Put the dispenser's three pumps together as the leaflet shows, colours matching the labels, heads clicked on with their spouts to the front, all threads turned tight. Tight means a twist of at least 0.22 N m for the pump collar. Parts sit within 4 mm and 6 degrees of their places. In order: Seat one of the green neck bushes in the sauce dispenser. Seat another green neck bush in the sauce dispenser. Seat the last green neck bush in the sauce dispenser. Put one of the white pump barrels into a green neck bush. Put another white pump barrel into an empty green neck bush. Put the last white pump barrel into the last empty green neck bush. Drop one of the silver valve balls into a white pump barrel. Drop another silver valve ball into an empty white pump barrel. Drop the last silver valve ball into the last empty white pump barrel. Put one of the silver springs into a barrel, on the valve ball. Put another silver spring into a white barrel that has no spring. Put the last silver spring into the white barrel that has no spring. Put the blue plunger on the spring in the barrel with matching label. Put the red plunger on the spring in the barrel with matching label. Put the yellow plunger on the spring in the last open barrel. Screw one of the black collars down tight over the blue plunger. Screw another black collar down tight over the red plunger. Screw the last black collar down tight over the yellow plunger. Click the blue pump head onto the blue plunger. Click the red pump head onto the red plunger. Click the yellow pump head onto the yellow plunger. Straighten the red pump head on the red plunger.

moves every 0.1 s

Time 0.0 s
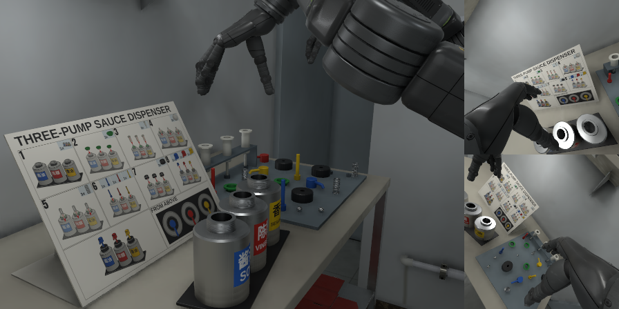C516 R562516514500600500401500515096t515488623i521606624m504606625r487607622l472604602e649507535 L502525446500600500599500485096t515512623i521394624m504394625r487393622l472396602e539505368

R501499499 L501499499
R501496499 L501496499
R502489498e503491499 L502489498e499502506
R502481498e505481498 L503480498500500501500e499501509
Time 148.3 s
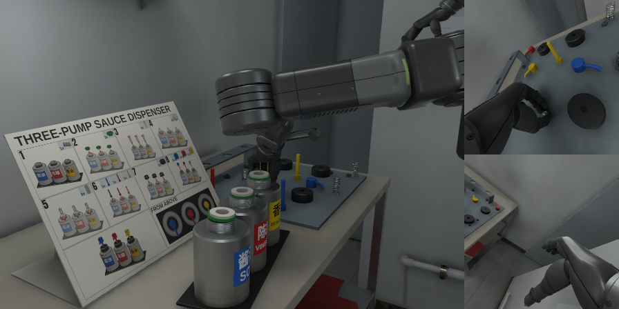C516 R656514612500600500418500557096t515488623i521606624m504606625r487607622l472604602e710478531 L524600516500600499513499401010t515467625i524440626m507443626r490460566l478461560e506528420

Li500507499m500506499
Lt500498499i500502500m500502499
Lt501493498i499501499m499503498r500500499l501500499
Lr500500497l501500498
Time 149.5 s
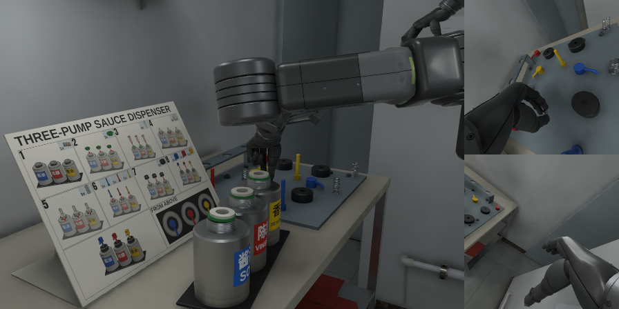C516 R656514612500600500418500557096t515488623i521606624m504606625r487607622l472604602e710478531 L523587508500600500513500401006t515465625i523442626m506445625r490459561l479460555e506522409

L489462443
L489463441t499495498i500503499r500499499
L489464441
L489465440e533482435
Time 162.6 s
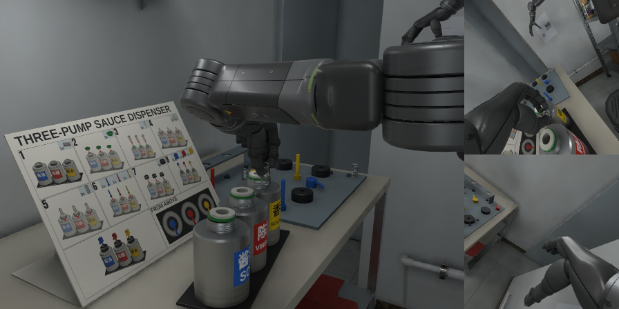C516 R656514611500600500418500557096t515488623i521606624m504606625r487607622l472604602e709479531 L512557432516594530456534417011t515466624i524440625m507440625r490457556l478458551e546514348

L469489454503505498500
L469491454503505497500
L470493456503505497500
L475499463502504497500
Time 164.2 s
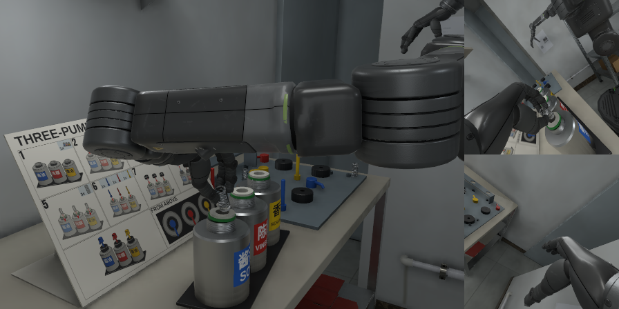C516 R656514611500600500418500557096t515488623i521606624m504606625r487607622l472604602e709479531 L495559405523591536450543424010t515466624i524440625m507440625r490457556l478458551e540519352

L501498503t502491498i499505499
hold
L501499502
hold
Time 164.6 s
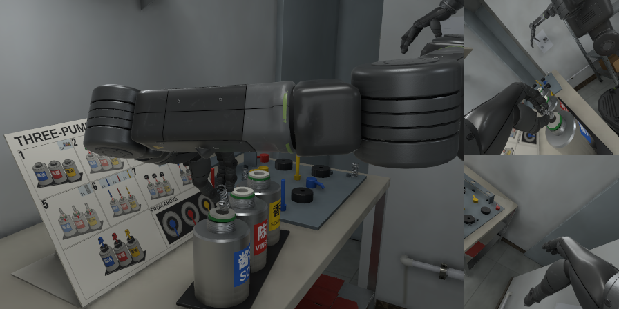C516 R656514611500600500418500557096t515488623i521606624m504606625r487607622l472604602e709479531 L495559406523591536450542424010t515466624i525440626m507441625r490457556l478458551e540519352

hold
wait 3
L500500500
L499502500
L499503499
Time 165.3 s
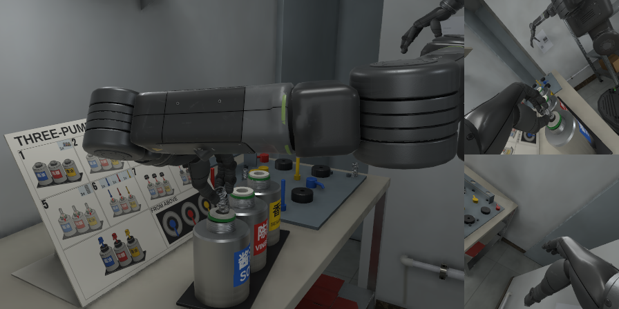C516 R656514611500600500418500557096t515488623i521606624m504606625r487607622l472604602e709479531 L494560406523590536450543424010t515466624i525440626m507441625r490457556l478458551e540519352

L499502499
L499501498t501491497i498506498m499503499
L498500497
L498500497
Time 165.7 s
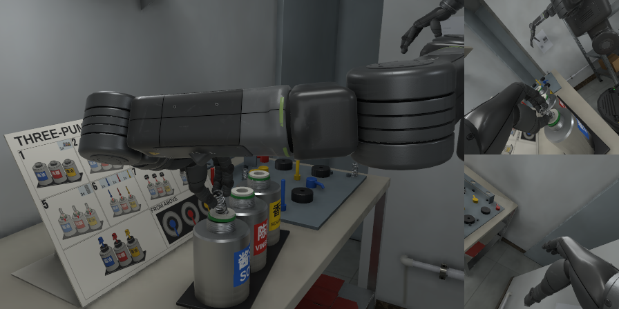C516 R656514611500600500418500557096t515488623i521606624m504606625r487607622l472604602e709479531 L493561404523590536450543424010t515466624i524440626m506440625r490457556l478458551e539519352

L499500498498499501500
L502499502493500504500
L504498506487500508500
L505497508483500511500
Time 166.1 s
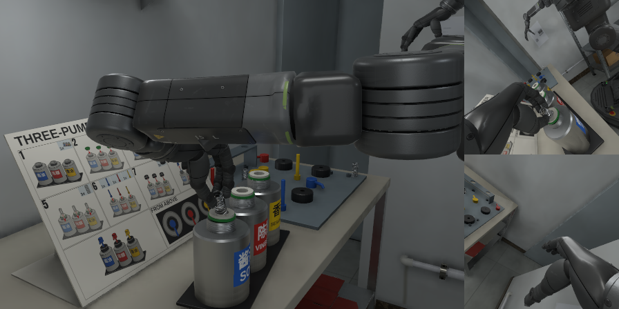C516 R656514611500600500418500557096t515488623i521606624m504606625r487607622l472604602e709479531 L494561405517595525448530420010t515465624i524439626m505440625r490457556l478458551e540517351

L506498508482500512500
L506498509483500512500
L506499509484500511500
L504500507490500507500
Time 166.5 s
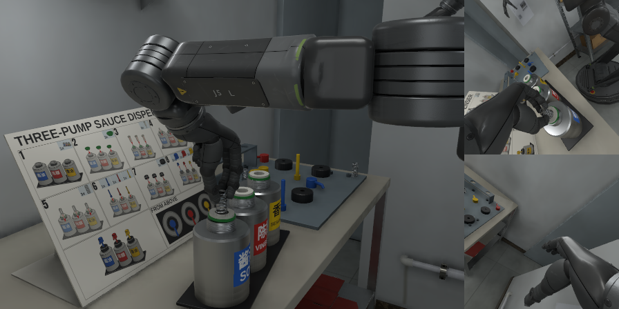C516 R656514611500600500418500557096t515488623i521606624m504606625r487607622l472604602e709479531 L495561407501600502445502416010t515465624i524439626m505440625r490457556l478458551e543510350

L503501504496500503500
L501501502
hold
hold
hold
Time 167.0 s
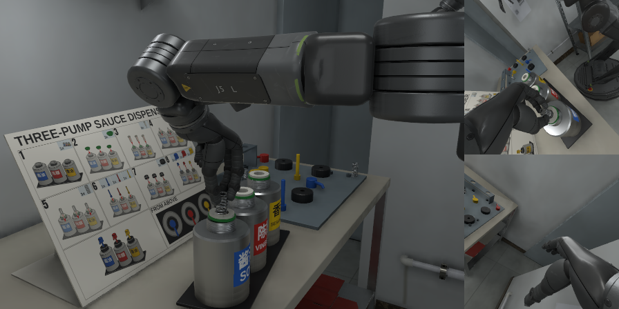C516 R656514611500600500418500557096t515488623i521606624m504606625r487607622l472604602e709479531 L495561407500600500446500416010t515465624i524439626m505440625r490457556l478458551e544509350

L501504501t500496499i499503499m500501500
L501510501t500501500i500501500m500501500
L501510501i500499500m500499500
L501506501t500501500i500498500m500498500
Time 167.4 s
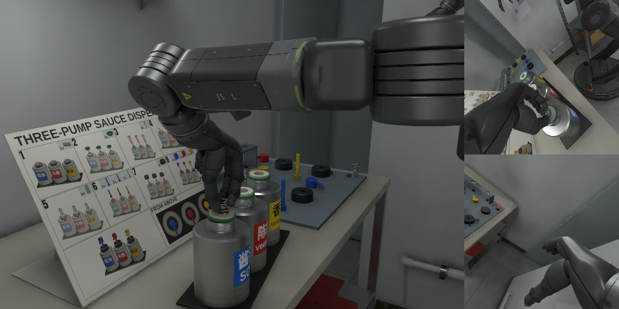C516 R656514611500600500418500557096t515488623i521606624m504606625r487607622l472604602e709479531 L495565408500600500445500416013t515467624i524439626m505440625r490457556l478458551e543510350

Lt500501500i500497500m500497500
Lt500503500i500497500m500497500
Lt500506500i500495500m500495500r500502504l500501503
hold
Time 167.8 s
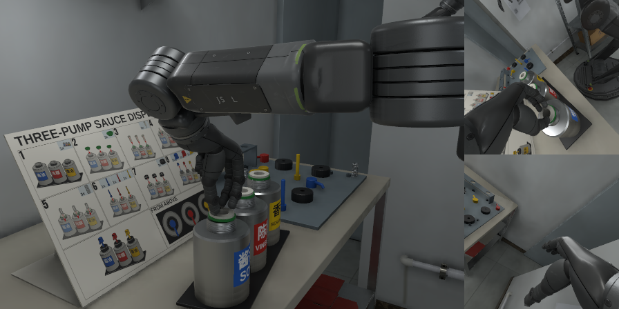C516 R656514611500600500418500557096t515488623i521606624m504606625r487607622l472604602e709479531 L495565408500600500445500416018t515469624i524436626m505437625r490457556l478458551e543510350

Li500498500m501497500r500502507l501502506
Ll501501503
hold
L501494501t500503500i500497500m500496500r500500502l500500502
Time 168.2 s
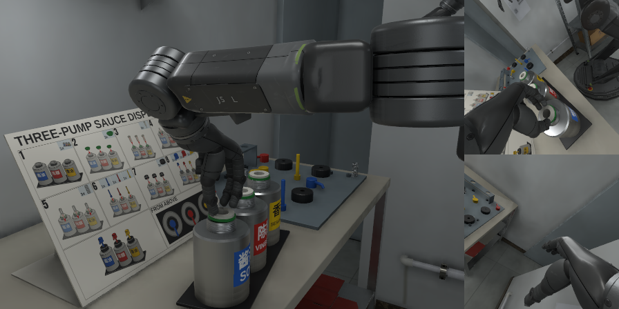C516 R656514611500600500418500557096t515488623i521606624m504606625r487607622l472604602e709479531 L495565408500600500445500416025t515473624i524433626m506433625r490459563l479460556e543510350

L502486503r500500502
L508483511t500503500m500497500r500500502
L516485524r500500502l500500502
L524492538500499500500
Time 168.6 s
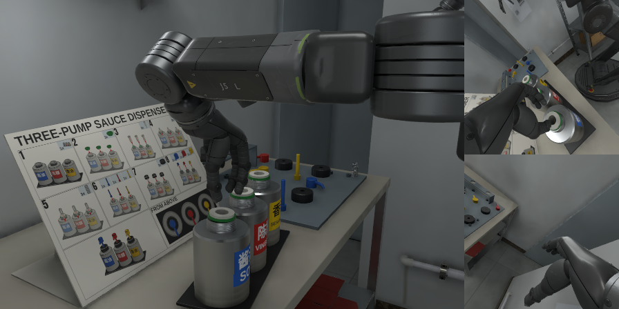C516 R656514611500600501418500557096t515488623i521606624m504606625r487607622l472604602e709479531 L498560412500600500445500416032t515476624i524430626m506430625r490459565l478461558e544508350

L532500550
L537506557500499500500l501500501
L539508559500499500500
L538508560
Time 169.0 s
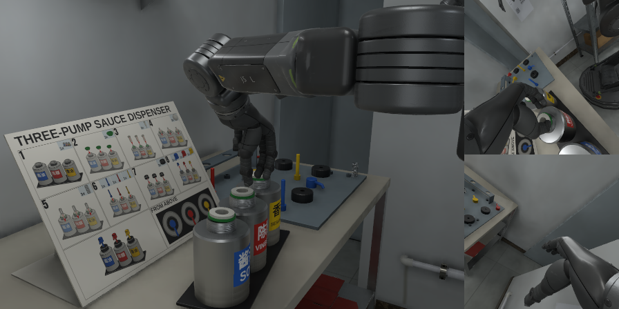C516 R656514611500600500418500557096t515488623i521606624m504606625r487607622l472604602e709479531 L512562433500600499447499415032t515477624i524430626m506429625r490459566l479461560e539507352

L538508560501499500500
L538509560
L539509559501498500500
L539508559
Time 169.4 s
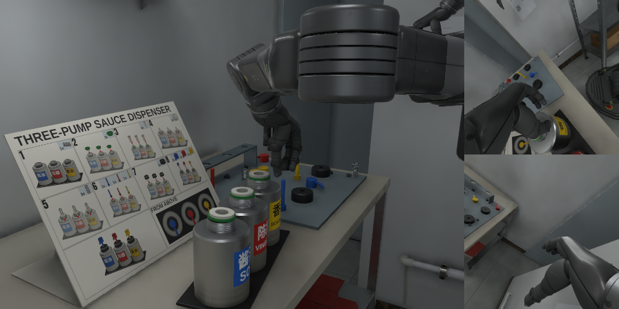C516 R656514611500600500418500557096t515488623i521606624m504606625r487607622l472604602e709479531 L525565454500600499447499415032t515477624i524430626m506429625r490459566l479461560e527507364

L539508560
L538509560501499500500
L538509560
L538508559501499500500
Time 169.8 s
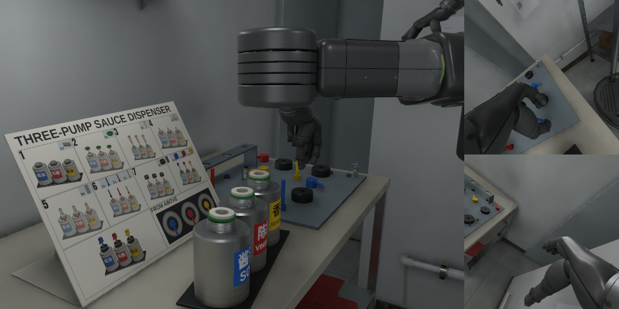C516 R656514611500600500418500557096t515488623i521606624m504606625r487607622l472604602e709479531 L543569481500600499449500414032t515477624i524430626m506429625r490459566l479461560e511513387

L539508559e478523576
L538509559500498500500e486521578
L538508560e494519580
L538509559e502519578
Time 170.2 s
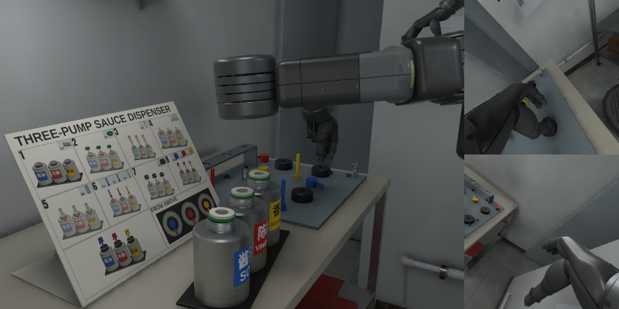C516 R656514612500600500418500557096t515488623i521606624m504606625r487607622l472604602e710478531 L558573505501600499450500413032t515477624i524430626m506429625r490459566l479461560e505522418

L538509559501499501500
L538509559
L538509558501498501500
L537509558
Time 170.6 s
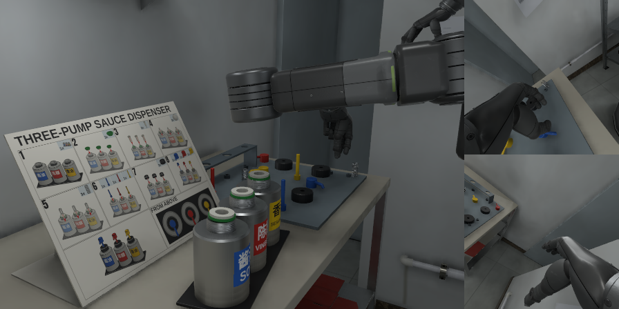C516 R656514612500600500418500557096t515488623i521606624m504606625r487607622l472604602e710478531 L574577529501600499451500413032t515477624i524430626m506429625r490459566l479461560e511529448

L537509558e533510561
L535512556501499500500e536507555
L531515550
L522518536
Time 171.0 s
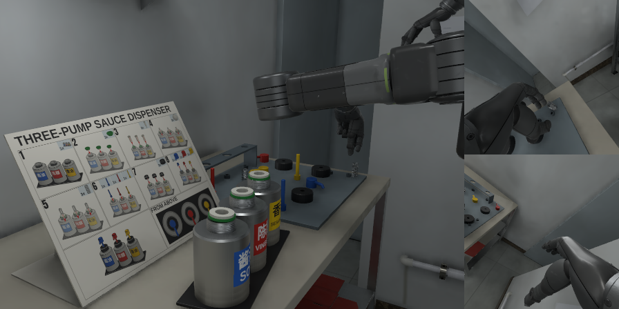C516 R656514612500600500418500557096t515488623i521606624m504606625r487607622l472604602e710478531 L588582551501600499452500412032t515477624i524430626m506429625r490459566l479461560e525532470

L512520520501499501500
L503516508
L499507502
L498501500
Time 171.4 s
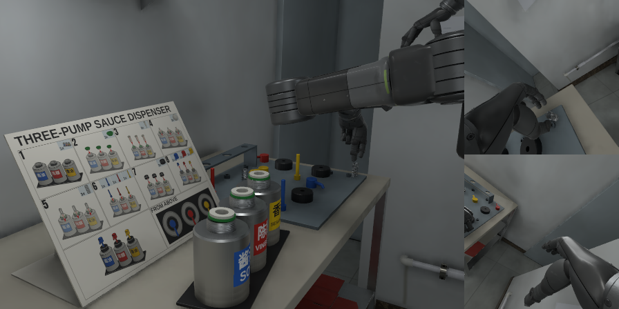C516 R656514612500600500418500557096t515488623i521606624m504606625r487607622l472604602e710478531 L592588557500600500453500412032t515477624i524430626m506429625r490459566l479461560e530535475

hold
hold
hold
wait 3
L499499498
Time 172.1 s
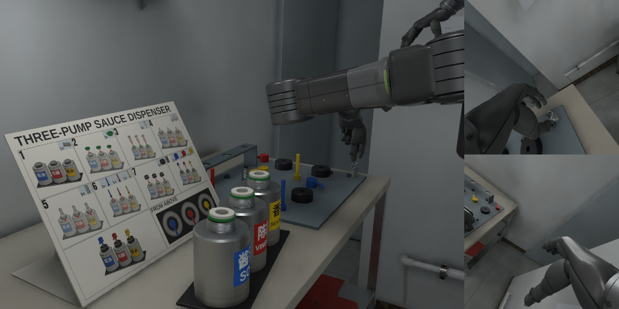C516 R656514612500600500418500557096t515488623i521606624m504606625r487607622l472604602e710478531 L592588557500600500453500412032t515477624i524430626m506429625r490459566l479461560e530535475

L498499496
hold
hold
hold
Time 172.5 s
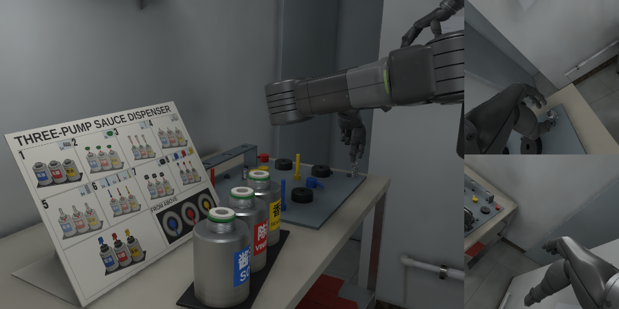C516 R656514612500600500418500557096t515488623i521606624m504606625r487607622l472604602e710478531 L591588556500600500453500412032t515477624i524430626m506429625r490459566l479461560e530535474

L501506498
L501512497
L501516497
L500513498500500500500
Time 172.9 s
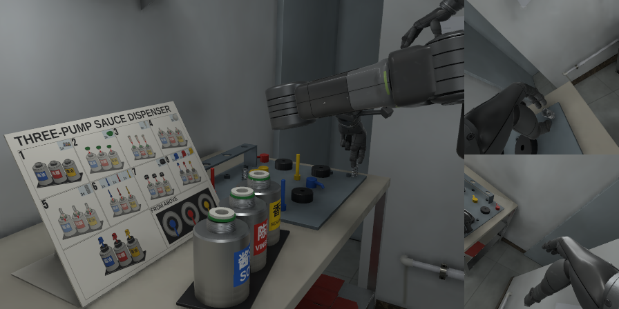C516 R656514612500600500418500557096t515488623i521606624m504606625r487607622l472604602e710478531 L592593556500600500453500412032t515477624i524430626m506429625r490459566l479461560e530538474

L500508498
L499502499
hold
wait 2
Lt500495500i500506500m500505500
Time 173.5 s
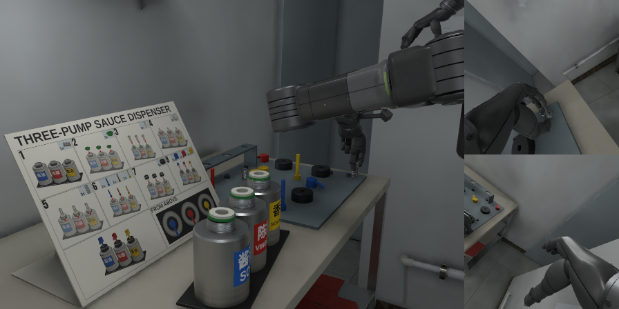C516 R656514612500600500418500557096t515488623i521606624m504606625r487607622l472604602e710478531 L592594556500600500453500412032t515477624i524430626m506430625r490459566l479461560e531539474

hold
Li500507500m500505500
Lt500496500i500507500m500505500
Lt500496500i500507500m500505500
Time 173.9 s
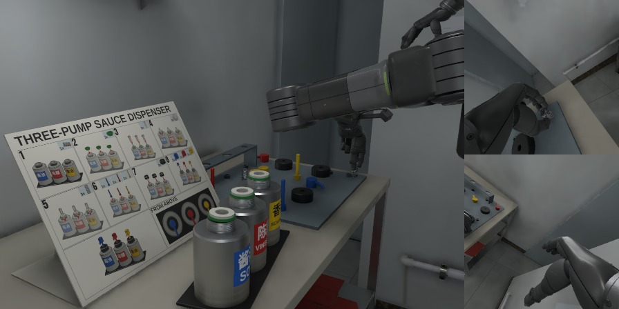C516 R656514612500600500418500557096t515488623i521606624m504606625r487607622l472604602e710478531 L592594556500600500453500412018t515471624i524439626m506436625r490459566l479461560e531539474

Lt500496500i500507499m500505500
Lt500496500i500507499m500505500
Lt500501500i500506500m500506500
Lt500497499i499501500m500501499
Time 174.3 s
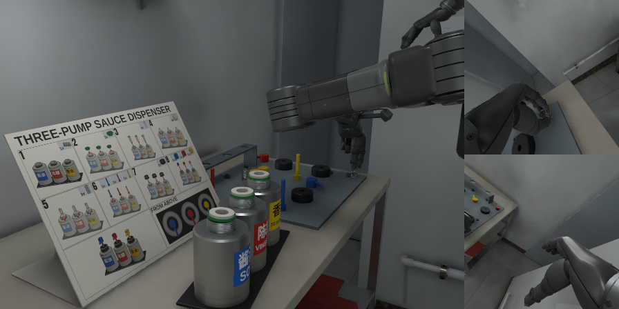C516 R656514612500600500418500557096t515488623i521606624m504606625r487607622l472604602e710478531 L592594556500600500453500412012t515470625i524445626m506441626r490459566l479461560e531539474

Lt501491498i499502499m500502498r500500498l500500498
Lt501487496i499502498m500502497r500500497
Lt501489497m500504498l501500497
Lt501490497i499506498m499506498r500500497
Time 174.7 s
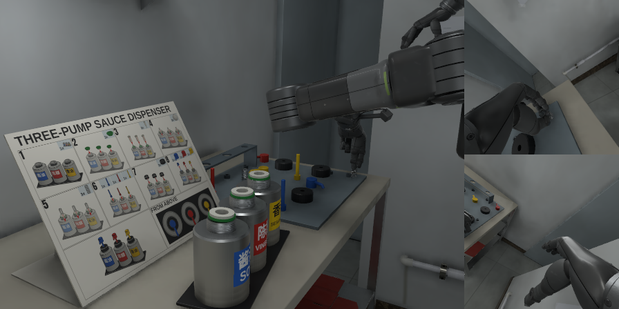C516 R656514612500600500418500557096t515488623i521606624m504606625r487607622l472604602e710478531 L592594556500600500453500412010t515467624i524444625m507439625r490459563l479461557e531539474

Lm499507498r500500497l501500498
Ll500500498
Lr500500497l500500498
hold
L500497499r500499497l500499498
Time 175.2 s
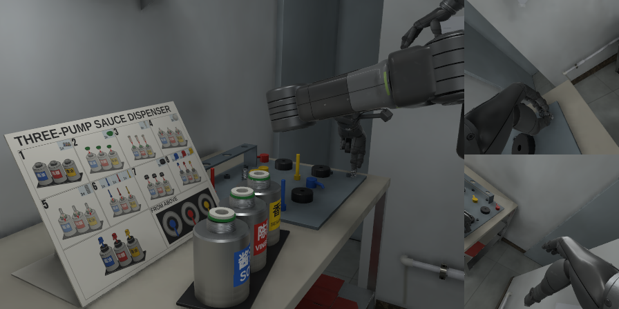C516 R656514612500600500418500557096t515488623i521606624m504606625r487607622l472604602e710478531 L592594556500600500453500412009t515467624i524445626m506440625r490460560l479460554e531539474

L500488498
L498477497
L492472490r500499498l500499498
L486473480502501499500e480486483
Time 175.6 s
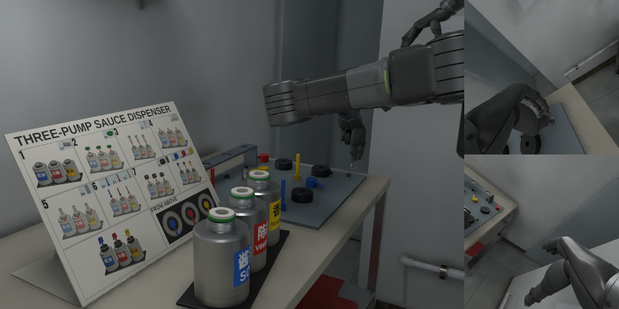C516 R656514612500600500418500557096t515488623i521606624m504606625r487607622l472604602e710478531 L590586554500600500453500412009t515467624i524445626m506440625r490458557l478459552e529536473

L477477467503502498500e470488468
L471481457503502498500i498505498r499499499e466491456
L467484452504502498500e466492448
L467486452504502497500
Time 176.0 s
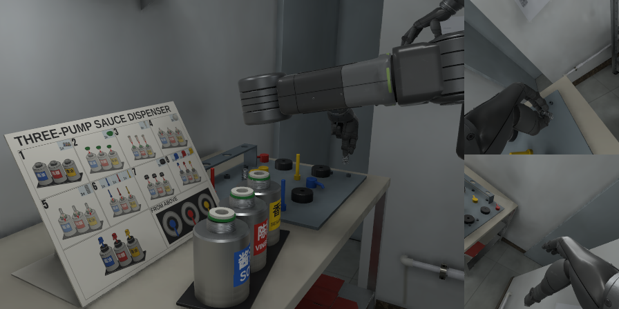C516 R656514612500600500418500557096t515488623i521606624m504606625r487607622l472604602e710478531 L578579537503600506451507413010t515467624i524445625m506440625r490458556l478459551e516531456

L466487451503502497500
L467487452503502497500
L467487452503502498500
L467487452504502498500
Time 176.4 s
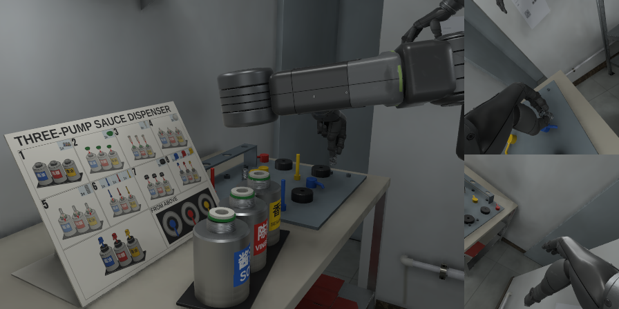C516 R656514612500600500418500557096t515488623i521606624m504606625r487607622l472604602e710478531 L565574518507599511449513415010t515467624i524445625m506440625r490458556l478459551e506527431

L467487452504502497500
L467488452504502497500
L466487452503502497500
L467487452503502497500
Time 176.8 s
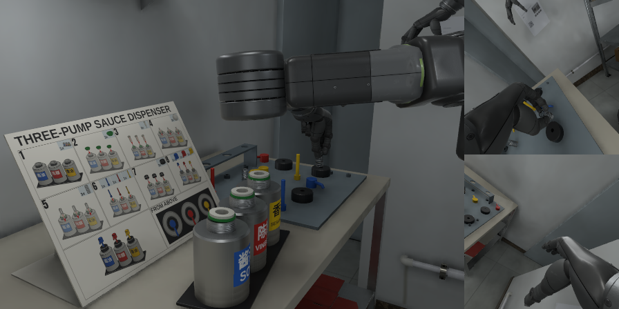C516 R656514612500600500418500557096t515488623i521606624m504606625r487607622l472604602e710478531 L551569499511598516447520417010t515467624i524445625m506440625r490458556l478459551e507519402

L467487453503502497500
L467487452504502498500
L467487452504502498500e527481447
L467487452504502497500t500490498
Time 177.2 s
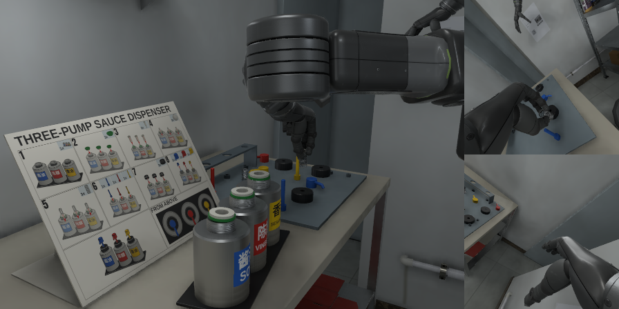C516 R656514611500600500418500557096t515488623i521606624m504606625r487607622l472604602e709478531 L538564480514597522446526420010t515467624i524445625m506440625r490458556l478459551e516509378

L467487453503502497500
L467487453503503497500
L468487453503503497500
L467488453503503497500
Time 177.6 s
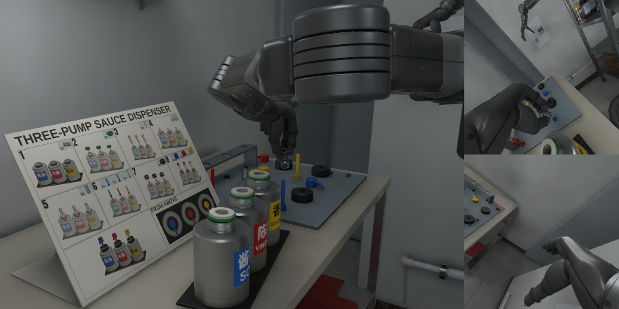C516 R656514611500600500418500557096t515488623i521606624m504606625r487607622l472604602e710478531 L526559463519595526446532422010t514468625i524445625m506440625r490458556l478459551e527507363

L467488453503502497500
L467488453503502497500
L466489452503502497500
L467492454503503497500e506512494
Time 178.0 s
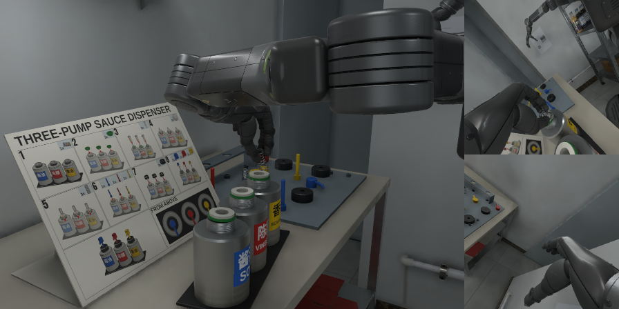C516 R656514611500600500418500557096t515488623i521606624m504606625r487607622l472604602e710478531 L513554444523592531445539426010t514468625i524445625m506440625r490458556l478459551e535508356

L471498460502503498500e503515497
L477504468501502498500e498513501
L486511481
L494514492
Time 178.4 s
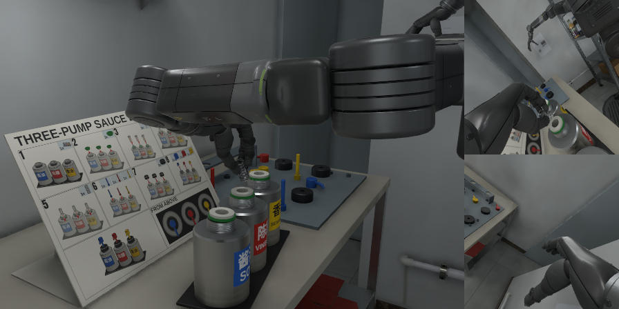C516 R656513611500600501418500557096t515488623i521606624m504606625r487607622l472604602e710478531 L503556430527590534445543428010t514468625i524445625m506440625r490458556l478459551e536513355

L499511499
L500504501
hold
hold
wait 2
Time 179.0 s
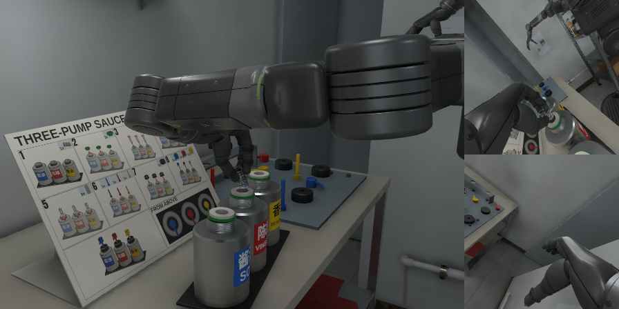C516 R656514611500600500418500557096t515488623i521606624m504606625r487607622l472604602e710478531 L503559430526591533445542428010t514468625i524445625m506440625r490458556l478459551e535514355

hold
L502499502
L503499503
hold
hold
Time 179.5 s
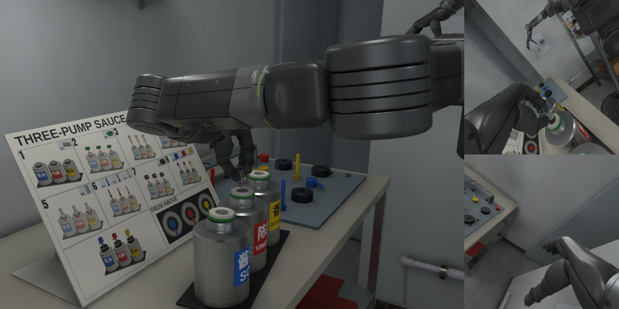C516 R656514611500600500418500557096t515488623i521606624m504606625r487607622l472604602e710478531 L503559430526591533445542428010t514468625i524445625m506440625r490458556l478459551e535514355

hold
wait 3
L500500500501501500500
L500502499501501501500
L500503499
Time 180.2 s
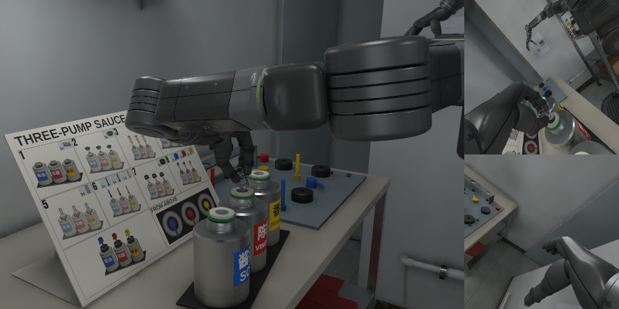C516 R656514611500600500418500557096t515488623i521606624m504606625r487607622l472604602e710478531 L503559430527590533444543429010t514468625i524445625m506440625r490458556l478459551e535514356

L499503499
L498501498
L498500497
L498500497
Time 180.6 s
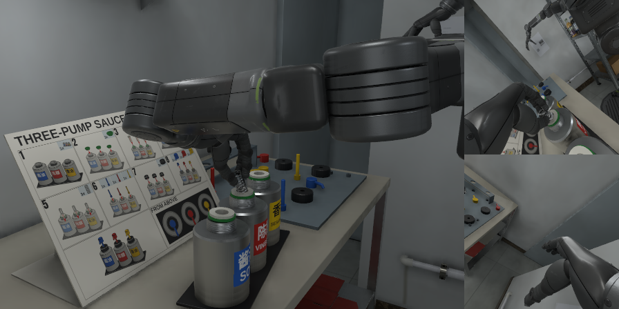C516 R656514611500600500418500557096t515488623i521606624m504606625r487607622l472604602e710478531 L502560429526591533444542429010t514468625i524445625m506440625r490458556l478459551e535514356

L499500498499500501500
L502499502494500505500
L505498505488500509500
L506498508484500512500
